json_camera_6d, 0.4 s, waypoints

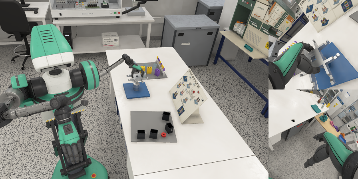R -257 260 934, -5 79 61, 48 56 -68, 96, tips 15 -12 123, 21 106 124, 4 106 125, -13 107 122, -28 104 102. L 25 -116 1915, -6 78 63, -97 9 -20, 68, tips 15 -6 125, 24 -89 126, 7 -89 126, -10 -42 56, -22 -42 51. Base. Camera 1245, 5 -79 -61
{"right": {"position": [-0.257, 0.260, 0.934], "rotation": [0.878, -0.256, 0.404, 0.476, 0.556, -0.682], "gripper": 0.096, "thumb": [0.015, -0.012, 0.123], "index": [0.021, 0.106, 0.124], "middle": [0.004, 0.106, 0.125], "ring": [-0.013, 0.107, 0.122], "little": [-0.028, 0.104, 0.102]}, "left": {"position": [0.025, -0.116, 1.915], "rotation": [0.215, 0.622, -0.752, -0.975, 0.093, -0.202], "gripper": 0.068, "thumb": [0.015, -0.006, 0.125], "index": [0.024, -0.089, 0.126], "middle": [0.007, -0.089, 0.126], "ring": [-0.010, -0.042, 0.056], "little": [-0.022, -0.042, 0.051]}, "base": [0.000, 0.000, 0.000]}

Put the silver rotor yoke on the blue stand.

{"right": {"position": [-0.258, 0.261, 0.934], "rotation": [0.878, -0.257, 0.404, 0.476, 0.556, -0.681], "gripper": 0.096, "thumb": [0.015, -0.012, 0.123], "index": [0.021, 0.106, 0.124], "middle": [0.004, 0.106, 0.125], "ring": [-0.013, 0.107, 0.122], "little": [-0.028, 0.104, 0.102]}, "left": {"position": [0.024, -0.106, 1.922], "rotation": [0.215, 0.623, -0.752, -0.975, 0.093, -0.201], "gripper": 0.053, "thumb": [0.016, -0.029, 0.123], "index": [0.023, -0.078, 0.126], "middle": [0.006, -0.077, 0.124], "ring": [-0.010, -0.042, 0.056], "little": [-0.022, -0.042, 0.051]}, "base": [0.000, 0.000, 0.000]}
